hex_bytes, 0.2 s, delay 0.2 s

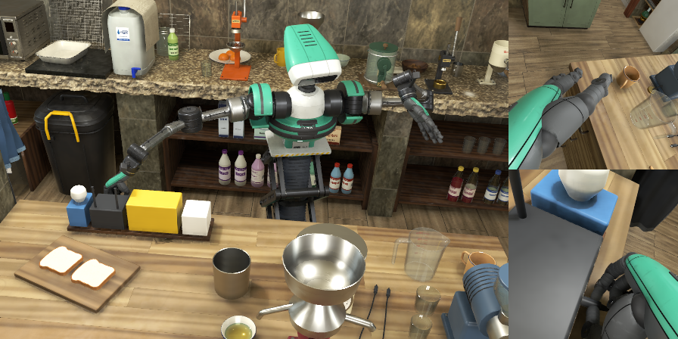R -483 1172 1568, 11 95 -30, -98 15 13, 0, tips 17 36 106, 19 56 108, 7 45 63, -10 43 55, -22 42 51. L 608 874 1657, -40 58 -71, -91 -34 24, 48, tips 69 -87 87, 34 -144 97, 5 -157 98, -23 -148 94, -49 -123 83. Base. Camera 1209, 2 54 84, 100 -3 0

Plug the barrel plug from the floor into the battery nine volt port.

800800800800800800FFF800800800800800800800800800800800800800800800800800800800800800807800800800800800800800800800800800800800800800800800800
